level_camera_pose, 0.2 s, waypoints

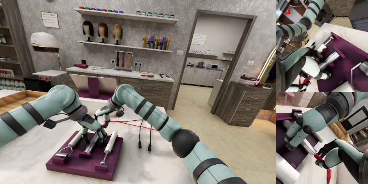R -135 345 398, 1 100 1, -100 0 6, 13, tips 11 26 104, 20 51 106, 5 50 105. L -143 349 314, 0 100 1, -100 0 1, 39, tips 12 -13 105, 20 -65 105, 5 -66 105. Base. Camera 1281, 4 36 93, 99 -10 0
R466586350501600501400500506013t500500500i500500500m500500500 L464587329500600501400500501039t500500500i500500500m500500500 B500500500

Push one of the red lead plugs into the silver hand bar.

R466587350500600500400500508018t500498500i500502500m500502500 L464590329500600500400500501039t501498500i500498500m501498501
